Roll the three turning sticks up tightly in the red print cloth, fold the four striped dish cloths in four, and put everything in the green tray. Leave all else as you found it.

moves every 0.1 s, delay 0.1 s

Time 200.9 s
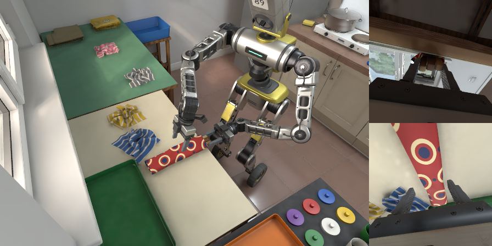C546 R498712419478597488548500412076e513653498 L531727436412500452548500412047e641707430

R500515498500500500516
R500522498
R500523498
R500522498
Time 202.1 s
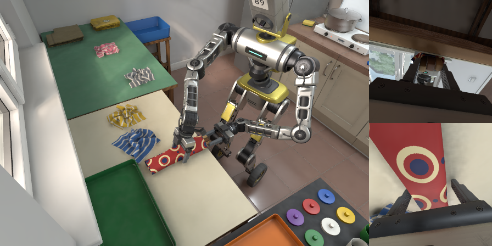C546 R498731418478597488548500412092e519663494 L531727436412500452548500412047e641707430

hold
hold
R500499500500500500497
R500499500500500500496
hold
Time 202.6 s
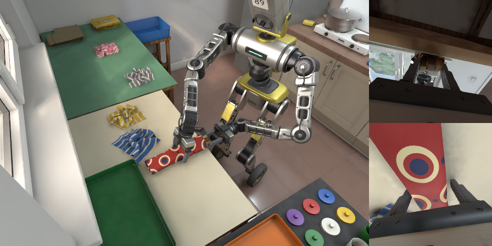C546 R498730418478597488548500412088e519662494 L531727436412500452548500412047e641707430

R500500500500500500497
hold
R500500500500500500497
hold
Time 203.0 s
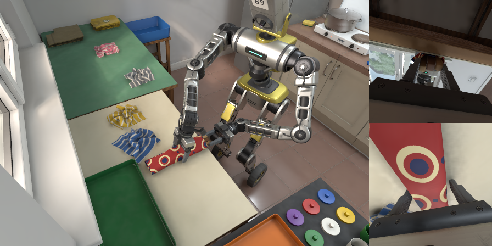C546 R498730418478597488548500412082e519662495 L531727436412500452548500412047e641707430

R500500500500500500497
hold
R500500500500500500497
hold
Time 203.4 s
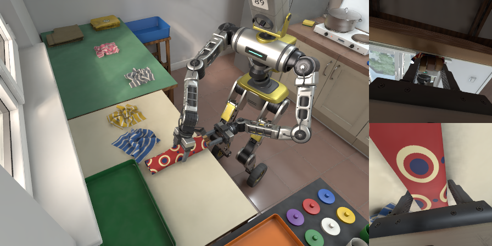C546 R498730418478597488548500412076e519662494 L531727436412500452548500412047e641707430

R500500500500500500497
hold
R500500500500500500497
hold
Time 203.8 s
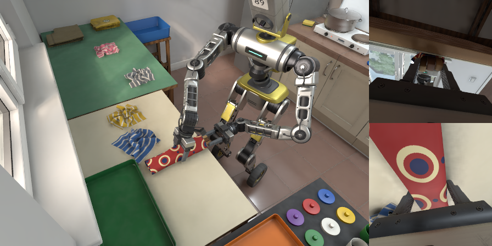C546 R498730418478597488548500412070e519662494 L531727436412500452548500412047e641707430

R500500500500500500497
hold
R500500500500500500497
hold
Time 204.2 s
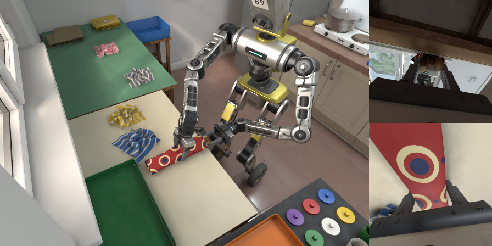C546 R498730418478597488548500412064e519662494 L531727436412500452548500412047e641707430

R500500500500500500497
hold
R500500500500500500497
hold
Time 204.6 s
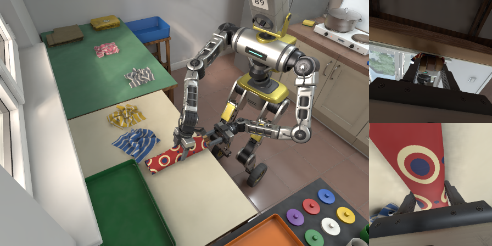C546 R498730418478597488548500412058e519662494 L531727436412500452548500412047e641707430

R500500500500500500497
hold
R500500500500500500497
hold
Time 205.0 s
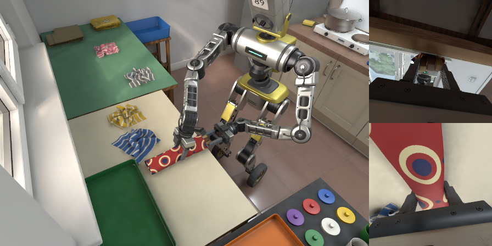C546 R498730418478597488548500412054e519662494 L531727436412500452548500412047e641707430

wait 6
L500500500500500500510
L500500500500500500508
hold
hold
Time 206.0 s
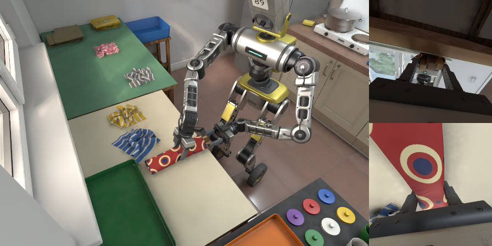C546 R498730418478597488548500412054e519663494 L531727436412500452548500412055e641707430

L501500501500500500503
L506500503
L511501506
L515500508
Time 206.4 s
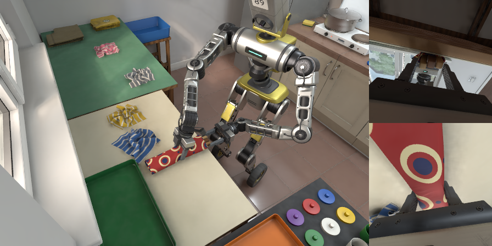C546 R498730418478597488548500412054e519663494 L533727437412500452548500412058e642707431

L515500508500500500460
L510501505e505498498
hold
hold
